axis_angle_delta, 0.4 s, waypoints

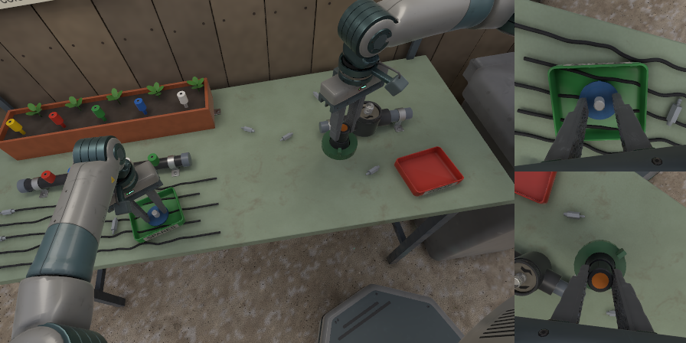R 557 -55 148, 0 -1 -100, 0 100 -1, 33. L 682 432 27, 0 0 -100, 0 100 0, 36. Base. Camera 250 300 706, 49 -20 -85, -50 -86 -9

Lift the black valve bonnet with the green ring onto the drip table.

right position: -0.5 1.3 -7.9; rotation: 0.98 0.19 -0.08 0.2; gripper: 2.4
left position: 0.0 0.0 0.0
base: 0.0 0.0 0.0
